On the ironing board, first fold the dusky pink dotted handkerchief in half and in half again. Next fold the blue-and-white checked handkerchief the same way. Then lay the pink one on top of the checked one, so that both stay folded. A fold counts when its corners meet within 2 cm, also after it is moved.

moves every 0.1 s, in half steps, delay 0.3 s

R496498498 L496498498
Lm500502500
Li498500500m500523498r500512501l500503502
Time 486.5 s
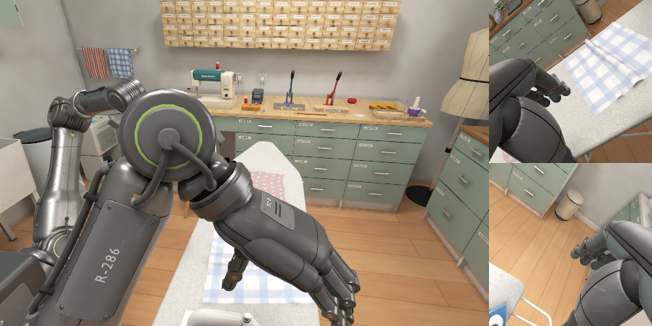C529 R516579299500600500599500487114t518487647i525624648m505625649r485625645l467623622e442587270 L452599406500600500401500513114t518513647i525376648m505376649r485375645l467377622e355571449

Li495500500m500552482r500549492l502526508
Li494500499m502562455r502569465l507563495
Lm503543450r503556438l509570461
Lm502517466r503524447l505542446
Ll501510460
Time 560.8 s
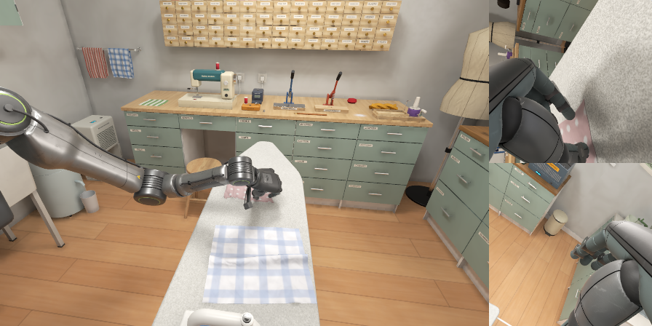C529 R516479299500600500599500487114t518487647i525624648m505625649r485625645l467623622e442487270 L522646440488582556402500478020t518471649i518418650m508448588r488452578l475453571e423625422

Lt502501499
hold
L496502498t501498500i500502500
L498504499t501496501i500506500
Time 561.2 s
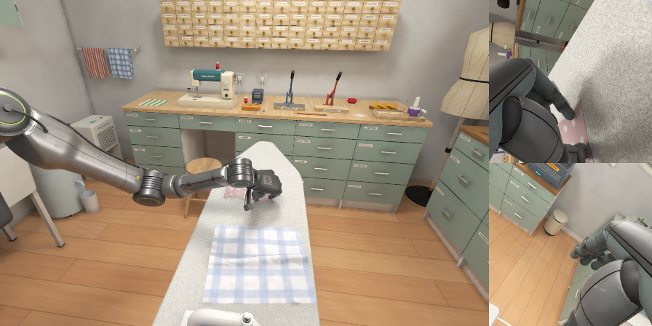C529 R516479299500600500599500487114t518487647i525624648m505625649r485625645l467623622e442487270 L522647440488582557402501478021t517471648i518418649m508448588r488452578l475453571e423625422

L500506500
L502506501t502495500i501507500
L504506502t502493500i501508500
L504506502t502493499i501508499
L504508502t501494500i501509499
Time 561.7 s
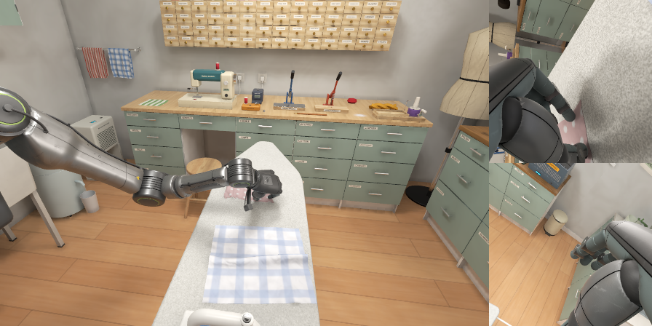C529 R516479299500600500599500487114t518487647i525624648m505625649r485625645l467623622e442487270 L522647440488582557402501478019t516470648i517421650m508448588r488452578l475453571e423625422

L504508502t501495500i501509499
L502508501t501495500
L502508501t501494500i501509499
L502508501t501494500i501508499
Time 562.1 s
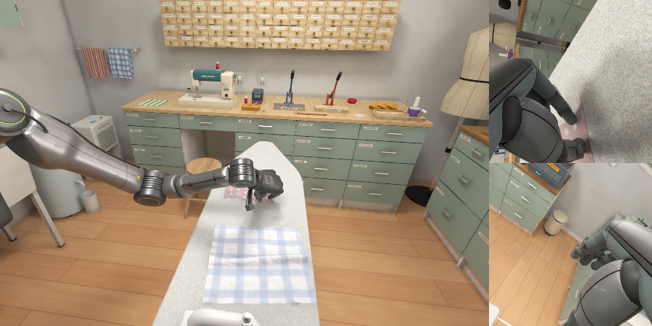C529 R516479299500600500599500487114t518487647i525624648m505625649r485625645l467623622e442487270 L523646440488581557402501478009t517464648i518426650m508448588r488452578l475453571e424625422

L502508501t500495500i501509499
L502508501t500494500i501509499
L502508501t500494500i501508498
L503508499t500494500i501507498
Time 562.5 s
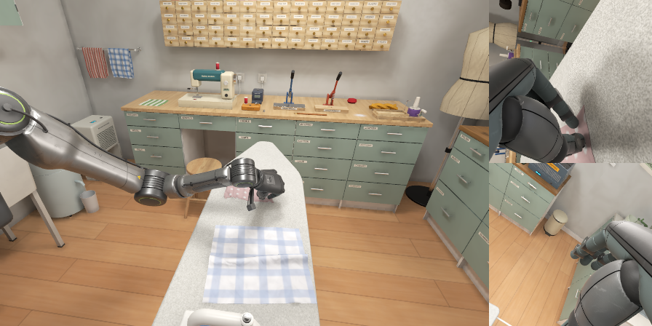C529 R516479299500600500599500487114t518487647i525624648m505625649r485625645l467623622e442487270 L525646441489581557402502478000t518457648i519432650m508448588r488452578l475453571e425624421

Lt500493499
Lt501494498
L499504497t502489496i502510497m500500498r500499498l500500498
L498498499t502484494i503515494m500500496r500500496l501500497
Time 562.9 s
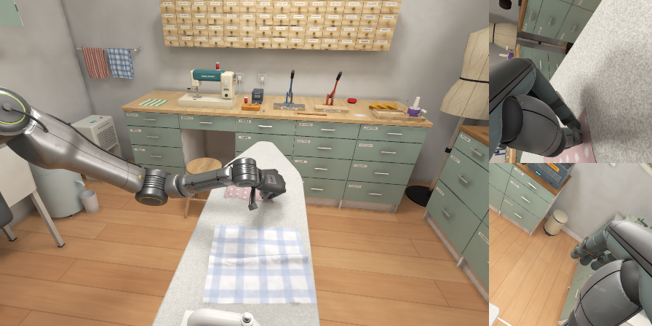C529 R516479299500600500599500487114t518487647i525624648m505625649r485625645l467623622e442487270 L526646441488581557402502478000t517452649i519437650m508448588r488452578l475453571e426624421

L498484504i503516494
L498470510m500500496r500500497l501499497
L498458514m500500496r500500497l501499497
L500452515m500500496r500500497l500500497
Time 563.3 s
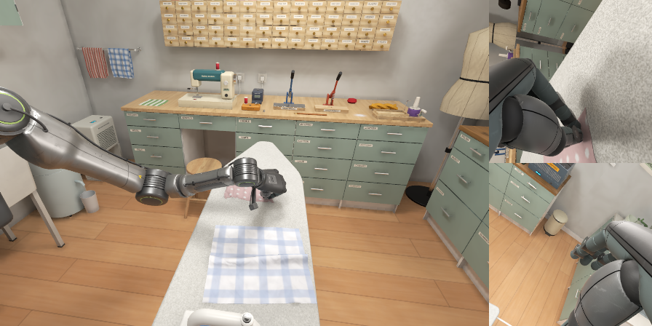C529 R516479299500600500599500487114t518487647i525624648m505625649r485625645l467623622e442487270 L526646441488581557402501478000t517450648i520438650m508448585r488452575l475453568e426624421

L498464510m500500496r500499497l500500497
L498478505m500500496r500499497l500500497
Lt501495498i500505498m500500497r500499497l500499497
Lt501497499i500503499m500500501r499498499l500499500
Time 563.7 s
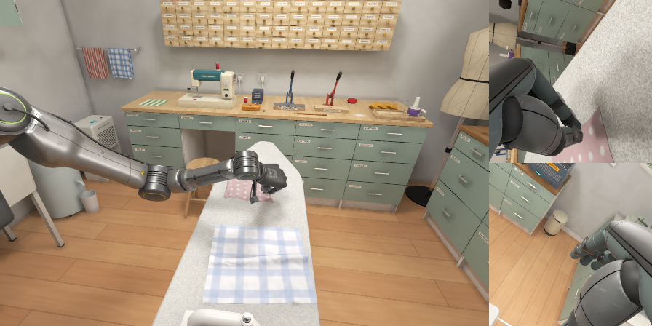C529 R516479299500600500599500487114t518487647i525624648m505625649r485625645l467623622e442487270 L526641443488582556402501478000t517450648i520438650m508448580r488452572l475453565e427621424

Lm500500504r500499502l500500503
Lt501495498i501504499r500500503
hold
Lm500500501r500500501
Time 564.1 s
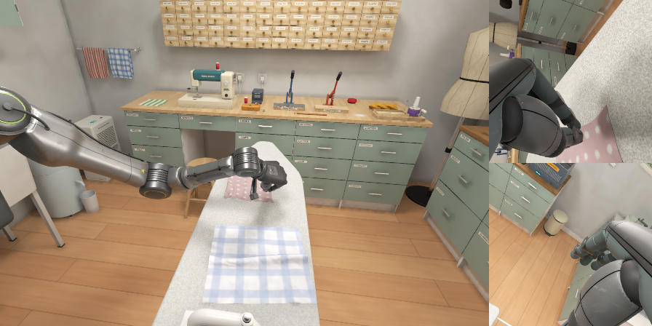C529 R516479299500600500599500487114t518487647i525624648m505625649r485625645l467623622e442487270 L526640444488582556402501478000t517451648i520437650m508448578r488450569l474452563e428620425

Lt501496498
L495500496t501502499i500498500m500500502r500501502l501500502
L494502493t500513500i498483502m500501505r500500502l501502503
L491502491t500521500i498479500m500500506r499499504l501501505
L491502491m500500505r500500502l500501503
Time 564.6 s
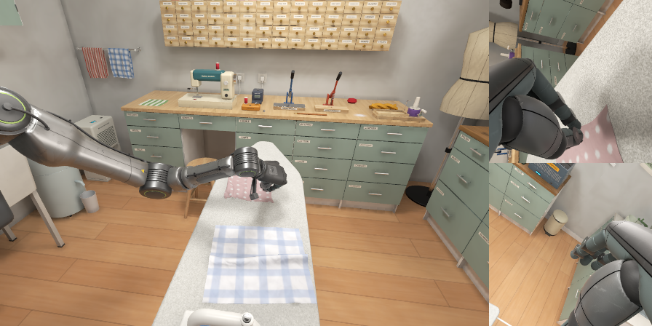C529 R516479299500600500599500487114t518487647i525624648m505625649r485625645l467623622e442487270 L526640444488582556402501478000t518452648i520438650m508448581r488451572l474452565e428620425

L489502491t500509500i499492498r500500502l500500502
L491502491r500501502
L489504491
L491504491500502500500
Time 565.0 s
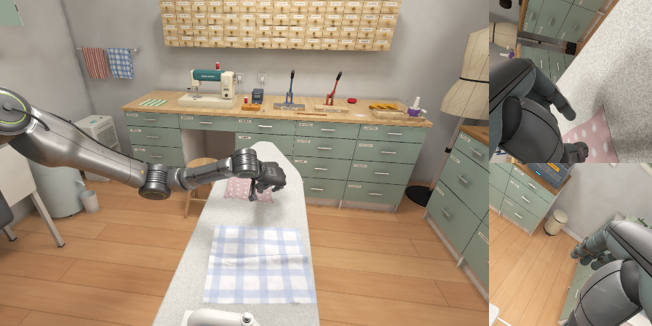C529 R516479299500600500599500487114t518487647i525624648m505625649r485625645l467623622e442487270 L525640443488582556402501478021t518472648i518418650m508448588r488451576l475454570e427621425

L489504491t500499500r500501501
L489504491
L489504491
L491504491
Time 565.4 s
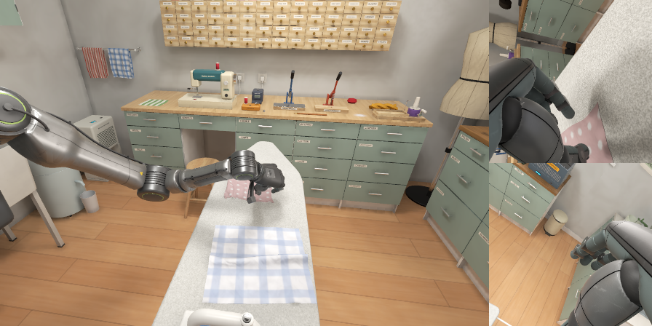C529 R516479299500600500599500487114t518487647i525624648m505625649r485625645l467623622e442487270 L524641442488582556402501478023t518472648i518416649m508448589r488452578l474454571e426622424

L491506491
L490508493
L492512494
L493516495
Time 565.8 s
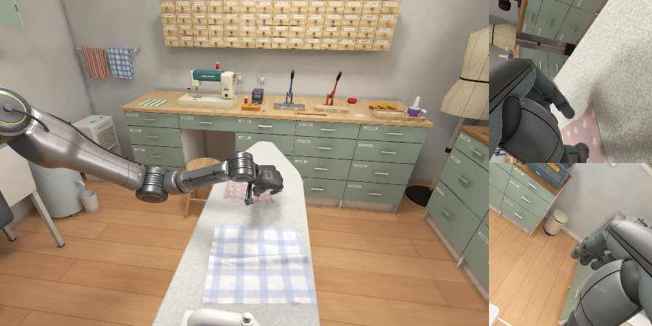C529 R516479299500600500599500487114t518487647i525624648m505625649r485625645l467623622e442487270 L523642441488582557402501479022t518472648i518416649m508448589r488452579l474454571e425623424

L495518496
L497520497
L496514498500502500500
hold
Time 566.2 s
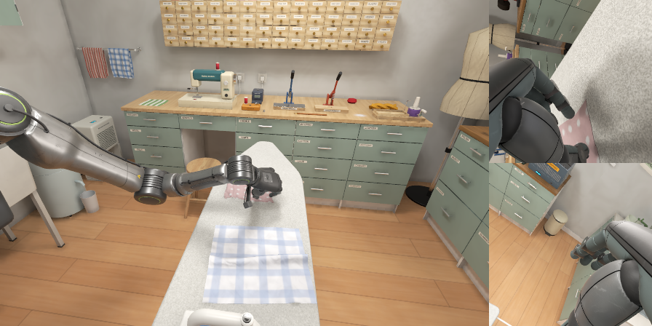C529 R516479299500600500599500487114t518487647i525624648m505625649r485625645l467623622e442487270 L522645440488582556402501479022t518472648i518416649m508448589r488452579l474454571e423624423

hold
Lt502494499i501505499m500500498r500500499l500500499
Lt502489498i502511498m500500496r500500496l501500497
Lt502487498i502513498
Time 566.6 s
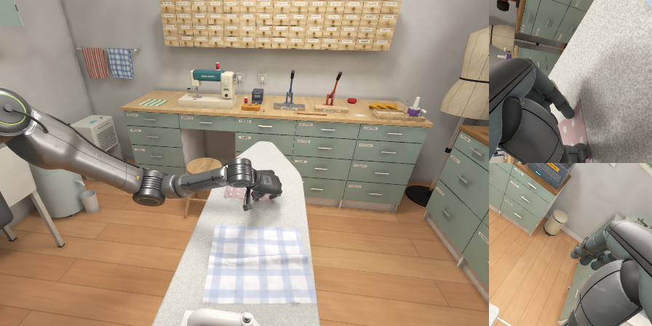C529 R516478299500600500599500487114t518487647i525624648m505625649r485625645l467623622e442487270 L522647440489582557402501479022t517471648i518416649m508448589r488452579l474454571e423625422

Li501510498m500500496r500500496l501499497
Lt501497500i501505499m500500496r500500497l501499497
Lt500501500i500501500m500500496r500500497l501499497
Lt501501501i500500501m500500496r500499497l500499497
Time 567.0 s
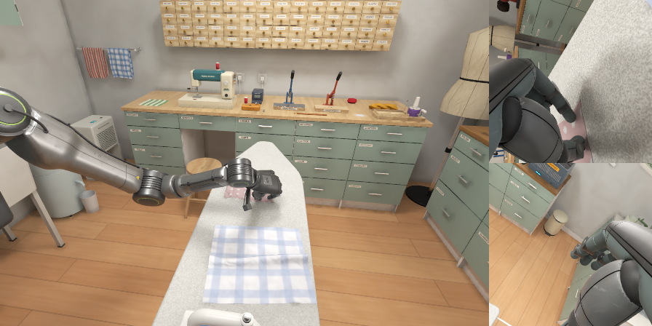C529 R516479299500600500599500487114t518487647i525624648m505625649r485625645l467623622e442487270 L522647440489582557402501480007t518461646i519425648m508448585r488453575l475454568e423625422

L495502498t501497499i500505499m500500496r500499497
L492502499t501494499i501507499m500500497r500499497l500499498
L490502498t501493498i501508498m500499497l500499498
L488502497t501495499r499499498l500499498
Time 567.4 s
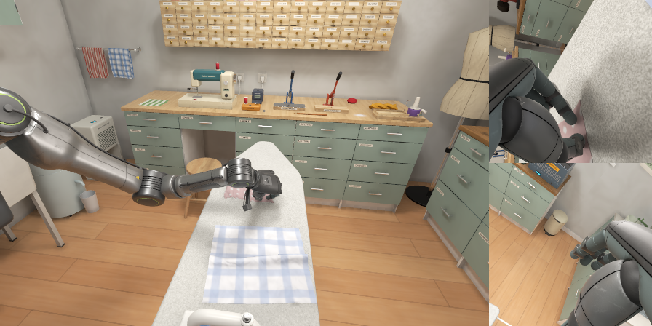C529 R516479299500600500599500487114t518487647i525624648m505625649r485625645l467623622e442487270 L522647440489582557402501480004t518460646i519427647m508448579r488452571l475452564e422625422

L488502497t501496500i501505499m500499498
L488502497t500498500r500498498
L488502497t500498500i500504499
L487502499t500498500i500505499r500498499
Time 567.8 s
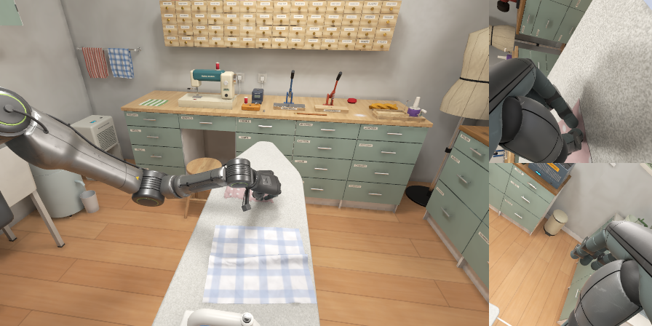C529 R516479299500600500599500487114t518487647i525624648m505625649r485625645l467623622e442487270 L521647440489582557402501480000t519453644i520434646m508447575r488451568l474451561e422626423

L487502499
L487502499t500497500i501505499
L488502497i501506498
L488502497t500496499
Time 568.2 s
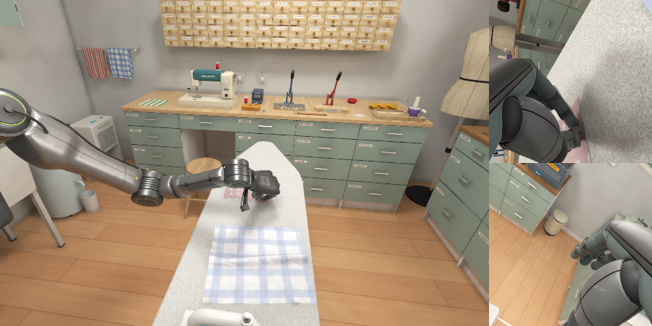C529 R516479299500600500599500487114t518487647i525624648m505625649r485625645l467623622e442487270 L520647439489582557402501480000t519451645i520435647m508447574r488449567l474451561e421626423

L488502497
L488502497
L488502497
hold
